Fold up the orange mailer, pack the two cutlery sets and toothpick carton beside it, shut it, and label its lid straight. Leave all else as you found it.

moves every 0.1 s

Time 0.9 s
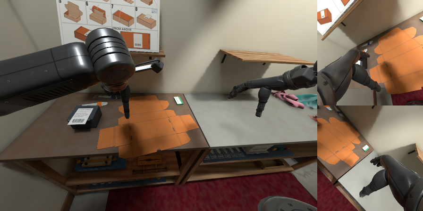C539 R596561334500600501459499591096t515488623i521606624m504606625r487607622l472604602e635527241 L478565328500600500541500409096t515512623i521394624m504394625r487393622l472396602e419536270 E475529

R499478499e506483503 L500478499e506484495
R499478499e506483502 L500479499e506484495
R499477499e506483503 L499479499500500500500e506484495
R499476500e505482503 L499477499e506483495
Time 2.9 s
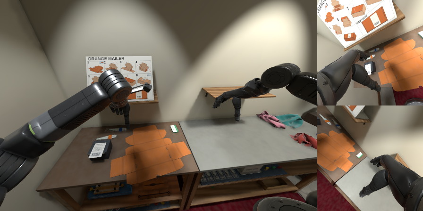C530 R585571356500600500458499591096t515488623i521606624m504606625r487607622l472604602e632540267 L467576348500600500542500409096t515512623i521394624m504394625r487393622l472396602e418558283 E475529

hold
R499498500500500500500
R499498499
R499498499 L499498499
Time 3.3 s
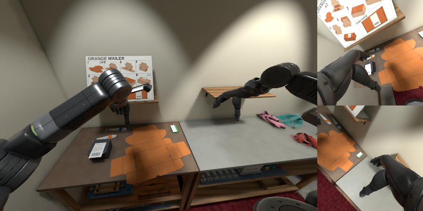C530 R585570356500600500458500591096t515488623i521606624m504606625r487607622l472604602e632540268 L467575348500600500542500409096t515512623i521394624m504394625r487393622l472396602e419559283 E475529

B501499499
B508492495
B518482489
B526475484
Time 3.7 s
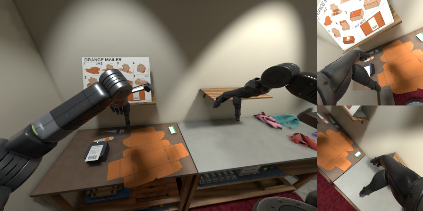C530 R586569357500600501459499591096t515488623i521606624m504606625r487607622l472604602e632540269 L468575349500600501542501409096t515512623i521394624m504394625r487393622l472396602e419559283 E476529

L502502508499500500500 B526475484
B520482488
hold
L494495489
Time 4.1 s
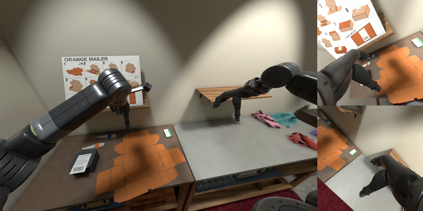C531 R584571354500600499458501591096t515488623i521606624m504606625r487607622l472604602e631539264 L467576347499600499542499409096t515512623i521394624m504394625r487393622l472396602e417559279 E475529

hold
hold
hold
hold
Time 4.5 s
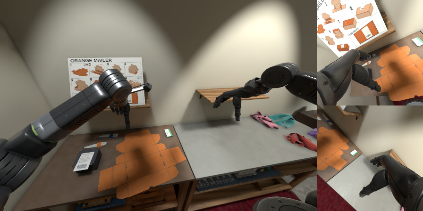C530 R586570356500600500458500591096t515488623i521606624m504606625r487607622l472604602e632540269 L468575349500600500542500409096t515512623i521394624m504394625r487393622l472396602e419559284 E475529

hold
hold
hold
hold
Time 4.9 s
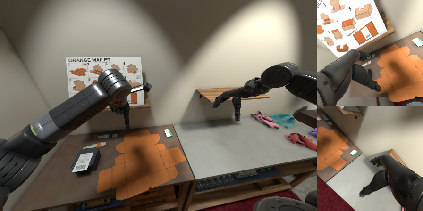C530 R585570356500600500458500591096t515488623i521606624m504606625r487607622l472604602e632540268 L467575348500600500542500409096t515512623i521394624m504394625r487393622l472396602e418559283 E475529

hold
L500501500
L497505499499501499500
L492511496497503498500e496515498
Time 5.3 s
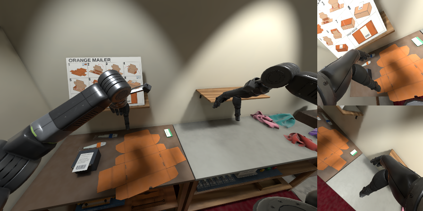C530 R585570356500600500458500591096t515488623i521606624m504606625r487607622l472604602e632540268 L466577348501600499541499409096t515512623i521394624m504394625r487393622l472396602e418560282 E475529

L486518493495504498500e494525496
L481526491494505497500e490534492
L476533488493506496500e488540488
L472539485492507496500e487547483
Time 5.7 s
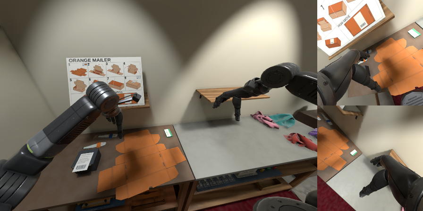C530 R585570356500600500458500591096t515488623i521606624m504606625r487607622l472604602e632540268 L459589344505599490533489406096t515512623i521394624m504394625r487393622l472396602e414573279 E475529

L468543482492507496500e488550479
L466546478492506497500e488552474
L464547474493506497500e489550469
L464546470493505498500e491547466
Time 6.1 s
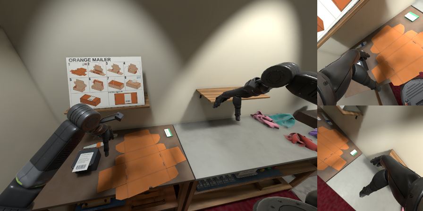C530 R585570356500600500458500591096t515488623i521606624m504606625r487607622l472604602e632540268 L445607334508597479524477406096t515512623i521394624m504394625r487393622l472396602e408594268 E475529

L465544468493504499500e493542464
L467541468493504500500e496537465
L471535470494504500500e497530468
L476528474495503500500e498523473
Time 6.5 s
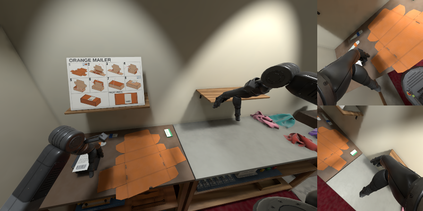C530 R585570356500600500458500591096t515488623i521606624m504606625r487607622l472604602e632540268 L433624321507595470518469407096t515512623i521394624m504394625r487393622l472396602e406610254 E475529

L482521479496502501500e499516479
L488513486497501501500e499509487
L494506493
hold
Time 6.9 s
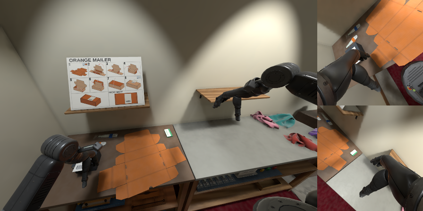C530 R586570356500600500458500591096t515488623i521606624m504606625r487607622l472604602e632540268 L429628316506594466517466408096t515512623i521394624m504394625r487393622l472396602e405615247 E475529

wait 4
L499499500
hold
hold
hold
R498500500
R496502502499499499500
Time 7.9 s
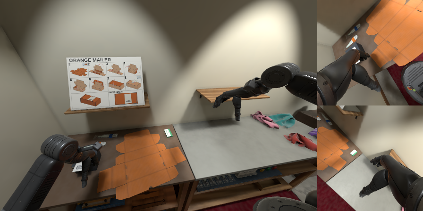C530 R585570356500600500458500591096t515488623i521606624m504606625r487607622l472604602e632540268 L428628316506594466517466408096t515512623i521394624m504394625r487393622l472396602e405614247 E475529

R492507505498498498500
R488514509498496496500
R484520512497495495500
R480526514496494494500
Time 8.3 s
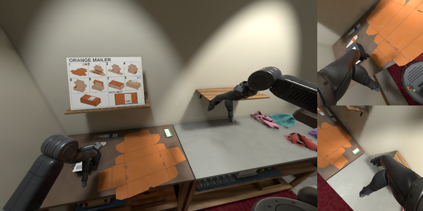C530 R581577360506600496453506588096t515488623i521606624m504606625r487607622l472604602e631543276 L428628316506594466517466408096t515512623i521394624m504394625r487393622l472396602e405614247 E475529

R477530515495494494500
R474535514495494494500
R473539513495495495500
R473542511495496496500
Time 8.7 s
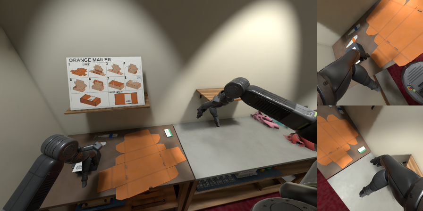C530 R571593365514598489447517583096t515488623i521606624m504606625r487607622l472604602e627557291 L429628316506594466517466408096t515512623i521394624m504394625r487393622l472396602e405614247 E475529

R473544508495498496500e480547531
R475545504494499497500e479550524
R477546501494500498500e478550518
R480543498494502499500e478548511 L499499499
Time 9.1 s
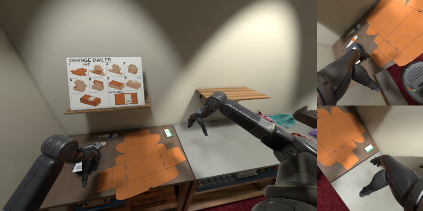C530 R561612367518597481447526581096t515488623i521606624m504606625r487607622l472604602e619577302 L429628316506594466517466408096t515512623i521394624m504394625r487393622l472396602e406614247 E475529

R483540495494503499500e479545506
R486535493495503499500e481539502
R489529492496503499500e484532499
R491522493496502499500e487524498
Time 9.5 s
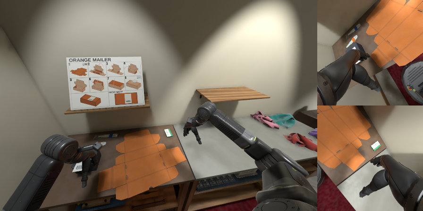C530 R556626364517595472451533581096t515488623i521606624m504606625r487607622l472604602e611593303 L428628316506594466517466408096t515512623i521394624m504394625r487393622l472396602e406614247 E475529

R494514494497502499500e491515499
R497506497499501500500e496507499
Re499503499
R500498499
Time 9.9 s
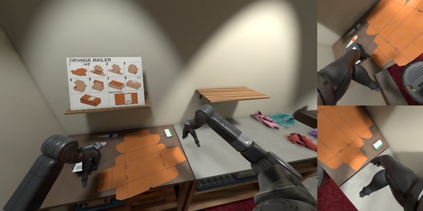C530 R555629363517594471452534581096t515488623i521606624m504606625r487607622l472604602e608598303 L429629316506594466517466408096t515512623i521394624m504394625r487393622l472396602e406614247 E475529

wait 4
R499498499
R499497498
hold
hold
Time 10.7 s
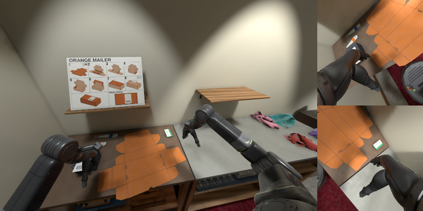C530 R555628363517594471452534581096t515488623i521606624m504606625r487607622l472604602e608597303 L429629316506594466517466408096t515512623i521394624m504394625r487393622l472396602e406614247 E475529

hold
E507509
E528533
E555564
E577589
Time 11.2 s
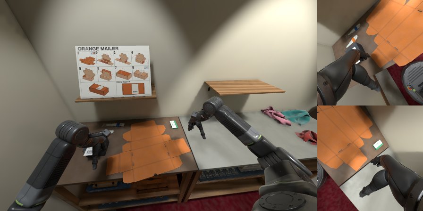C537 R568626358514594469461534585096t515488623i521606624m504606625r487607622l472604602e615595293 L438626324503594466508466406096t515512623i521394624m504394625r487393622l472396602e408612258 E481536

E582595
E568579
E542549
hold
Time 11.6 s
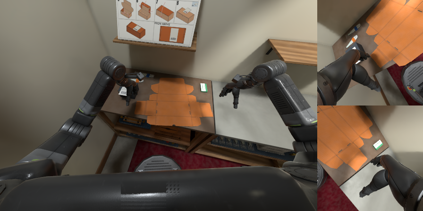C557 R605619337504594466488534593096t515488623i521606624m504606625r487607622l472604602e630588260 L470619344492594466479466408096t515512623i521394624m504394625r487393622l472396602e421605290 E499556

hold
hold
hold
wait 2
Lt501500500i500499500
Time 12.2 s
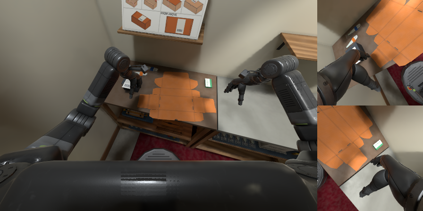C559 R607619335503594466491534594096t515488623i521606624m504606625r487607622l472604602e630587258 L473619345491594467477466409096t515512623i521394624m504394625r487393622l472396602e423605292 E500558

Lt524485503i501491496m500495499r500499500
Lt552455494i503480490m500483497r499490497l499498498
Lt556427475i505465476m500470490r497479491l496495496
Lt526414457i505470475m500464481r496475486l491487490
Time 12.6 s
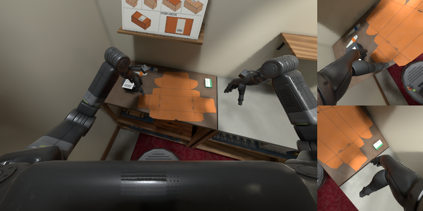C559 R607619335503594466491534594096t515488623i521606624m504606625r487607622l472604602e630587258 L473619345491594467477466409072t576454609i525366607m504368618r485376615l470394601e423605292 E500558

Lt491430459i503483483m500474482r496476482l490482484
Lt480460476i501495494r498485487l492485485
Lt484484491m501495495r499491491l497495493
Lt491494497m501497497l499498496
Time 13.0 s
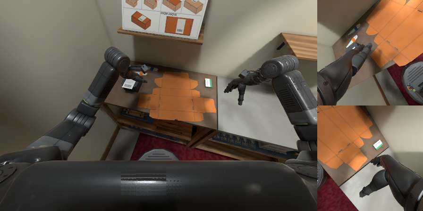C559 R607619335503594466491534594096t515488623i521606624m504606625r487607622l472604602e630587258 L473619345491594467477466409032t559399576i527357597m504348603r482356599l461378586e423605292 E500558

Rt501501500i500501500 Lt495497498l499500499
Rt524515503i501509496m500505499r500501500 Lt497498499r500499499
Rt552545494i503520490m500517497r499510496l499503498
Rt556573475i505535476m500530490r498521491l496505496
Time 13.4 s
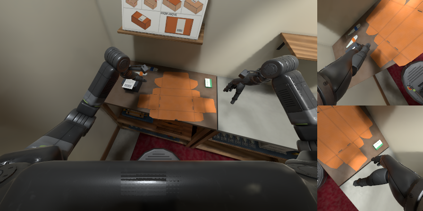C559 R607619335503594466491534594087t557517622i523620618m504619623r487614619l471605602e630587258 L473619345491594467477466409030t555396575i527357597m505347602r482355597l460378585e423605292 E500558

Rt526586457i505531475m500536481r496524487l491512490
Rt491570459i503517483m500526482r496524483l490517484
Rt480540476i501504495r497515487l492515485
Rt484516491i500501499m501506494r499509491l496508491
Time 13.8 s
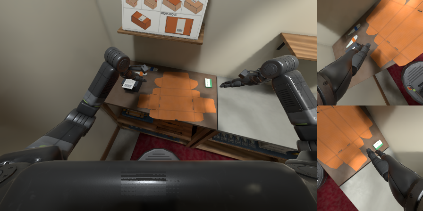C559 R607619335503594466491534594033t563599576i527643597m504651604r483641601l461620589e630587258 L473619345491594467477466409029t555396575i527357597m505347602r482355597l460378585e423605292 E500558

Rt491506497r500504495
R498504501499500500500t495503498l499502497 L501505501499500500500
R493521506496500499500t497502499i500501498 L505521505497500501500e498497503
R488537511494500499500 L510537510494500501500e503499503
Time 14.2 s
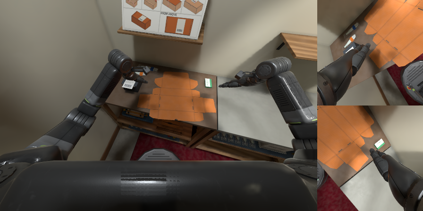C559 R606624337504593463491538592030t556604574i527643597m505654601r483644597l461621588e629589260 L474624347490593464477463410029t555396575i527357597m505347602r482355597l460378585e423604293 E500558

R486545514493500499500 L511545513493500502500
R486544515493500499500i500501498 L513546513493500501500
R486545514492500499500i500501498 L513546512493500502500
R487541513494500499500i500502497 L511542510494500501500
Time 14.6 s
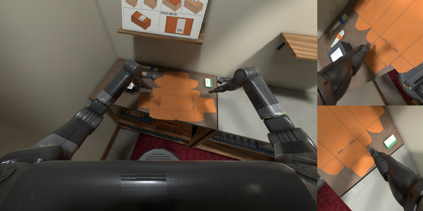C559 R601643342504588452492548587029t556604575i526641600m505654601r483644597l461621588e620597268 L480643352488588453478452415029t555396575i527357597m505347602r482355597l460378585e430605294 E500558

R491533508496499499500i500502497 L507533506497500501500
R495524503 L503525503
R498517500 L501518500500500500500
R499513499 L500514499
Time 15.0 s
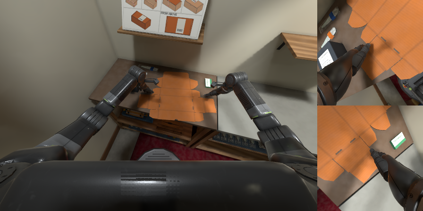C559 R599653344505586450491550586028t556604575i526641600m505654601r483644597l461621588e615600271 L481653353487586451478449416029t555396575i527357597m505347602r482355597l460378585e434607294 E500558

R499507499 L500507499
R499503499 L499503499m500500501
hold
Rm500499501
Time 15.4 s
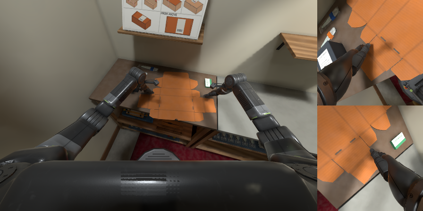C559 R599654344505587452491549587028t556604575i526641600m504654601r483644597l461621588e615601271 L482654354488587453478451415030t555396575i527357597m504346602r482355597l460378585e434607294 E500558

Lm500500499
R499500497 L499501498
R499499493 L498499494
R499499490 L498499490m500501501
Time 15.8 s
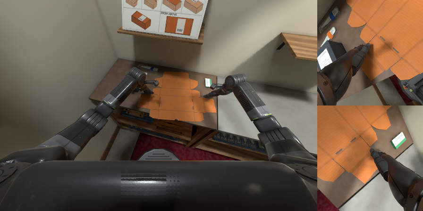C559 R599654343505587451491549587029t556604575i526641600m504655600r483644597l461621588e616601270 L481654352488587453478451416030t555396575i527357597m504345600r482355597l460378585e434608293 E500558

R498499486 L498499487
R496499478498502500500m500498503 L496499486499503500500m501502502
R493499469498505500500m500497504 L494499487499507500500
R490499464499507500500 L492499488499509500500m501502503
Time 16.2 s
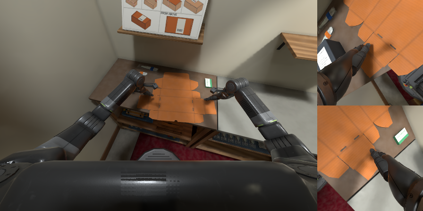C559 R597654334503587451495549587029t556604575i526641600m504655600r483644597l461621588e619601263 L480654347485587453473451417030t555396575i527357597m504346600r482355597l460378585e431609291 E500558

R490499463499507500500 L492499489499510500500m501501502
R490499463498507500500 L493500489499509500500m500502503
R490499463498507500500m501497504 L494500490499507500500m500503504
R490500464498507500500m501497504 L494500490499505500500
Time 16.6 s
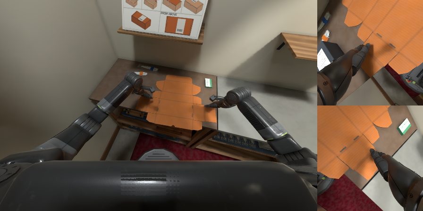C559 R593654320498587451504549587029t556604575i526641600m504655601r483644597l461621588e623601251 L477654344479587455464451421030t555396575i527357597m504345601r482355597l460378585e427610289 E500558

R490500466498506501500m501496504 L495500490m501503503
R491499471498504501500m500495505 L496500489m501502502
R493500475m500496504 L497500490m501502503
R496500484 L498500493m500503504
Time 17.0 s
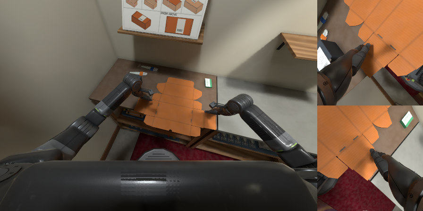C559 R590654309495587451507549587028t556604575i526641600m504653602r483644597l460621588e626599243 L476654340479587455463451421030t555396575i527357597m505345601r482355597l460378585e424611286 E500558

Lm500503503
hold
hold
R500484501499499500500 L499487499m500503503
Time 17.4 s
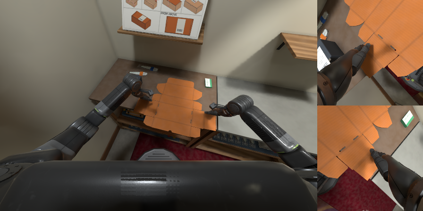C559 R590653308495587451507549587028t556604575i526641600m504653602r483644597l460621588e627598241 L476654339479587455463450422030t555396575i527357597m505346602r482355597l460378585e424611286 E500558

R502471504501497500500 L500475498500500500500
R508477507505493502500m500500499 L502476493502502499500m500501501
R513494507508488503500m500502498 L504487486504504497500m500498498
R515504508510485503500m500503497 L505497479505506495500
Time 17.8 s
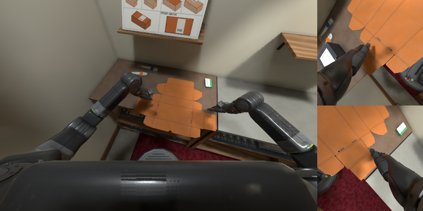C559 R594647311499591458495542591028t556604575i526641600m504652603r483644597l460621588e630593240 L477646335480589459459455421029t555396575i527357597m505348603r482355597l460378585e422611285 E500558

R516507511511485503500 L506503475506507494500
R516509513512485504500 L507506474507507494500
R516509515512485504500 L508507474507507494500
R516509516512485504500 L508507475506507494500
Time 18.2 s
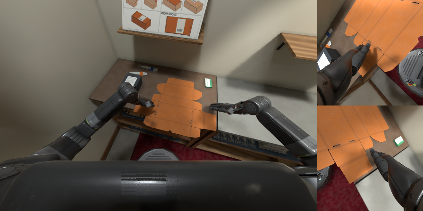C559 R601651318501596473473526593028t556604575i526641600m504654602r483644597l460621588e632590236 L481649325484594470447466422029t555396575i527357597m505347602r482355597l460378585e416614276 E500558

R517510518511485503500 L508507475506508494500
R516510519511485503500 L508507476507507494500
R515510520512485503500 L509508475507507494500
R515510521512485503500 L509508476507507494500
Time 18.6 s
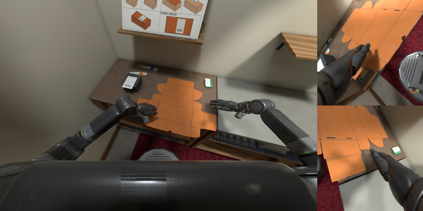C559 R608656326501599490452509587028t556604575i526641600m504654602r483644597l460621588e632591236 L485652316489598481437479425029t555396575i527357597m505347602r482355597l460378585e411617266 E500558

R515510522512485503500 L509508477507508494500
R515510523512485503500 L509508477507508494500
R514511524511485503500 L510508477507507494500
R514510526511484503500 L510508478507507494500
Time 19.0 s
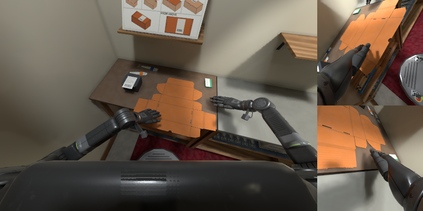C559 R614661337496600505435493575028t556604575i526641600m504654602r483644597l460621588e628597242 L489656306496600493428492431029t555396575i527357597m505347602r482355597l460378585e407618256 E500558

R513510527512484503500 L510508478506507494500
R512509528512485503500 L510507479506507494500
R511509529511485503500 L511508479507507494500
R509508527510486503500 L510509482506507494500
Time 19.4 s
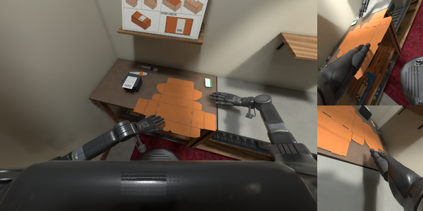C559 R619664349488597520421478557028t556604575i526641600m504654602r483644597l460621588e620603257 L494659298504600502421505439029t555396575i527357597m505347602r482355597l460378585e404618247 E500558

R507508524509487502500 L508510485505506495500
R503509521508490501500 L506512487504504497500
R498511518506493501500 L505514488502502498500
R494513513503496500500 L504515490
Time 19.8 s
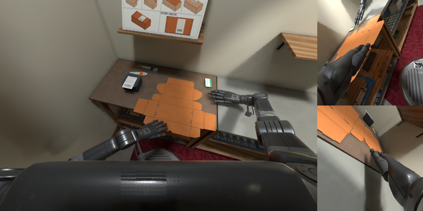C559 R619668357482594528415470543028t556604575i526641600m504654602r483644597l460621588e612599278 L497664293509599506418511443029t555396575i527357597m505347602r482355597l460378585e403618241 E500558

R493509508501497500500e482471545 L503515492
Re488477531 L502509495
R497499500e495488514 Le500500500
Re499497502 L500499499
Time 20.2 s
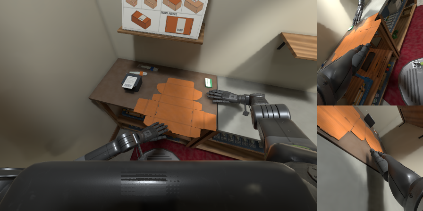C559 R618670359481594528414470542028t556604575i526641600m504654602r483644597l460621588e607591291 L498667291509599506418511443029t555396575i527357597m505347602r482355597l460378585e404619239 E500558

hold
hold
hold
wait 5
Re501503496
